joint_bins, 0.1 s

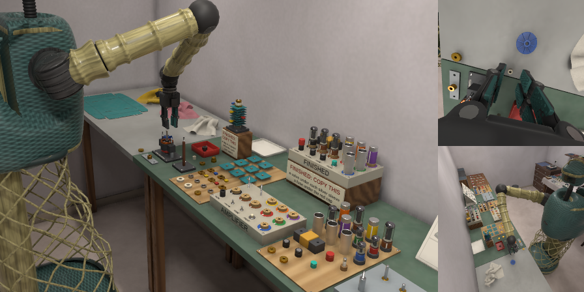R joints 113 16 50 113 102 52 -4, 609 46 103, -1 0 -100, 100 -1 -1, 30. Torso joints 697. Base. Camera -320 -1737 819, 52 77 -38, 83 -55 2

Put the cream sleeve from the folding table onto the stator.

124 126 126 127 124 125 130 69 128 128 128 128
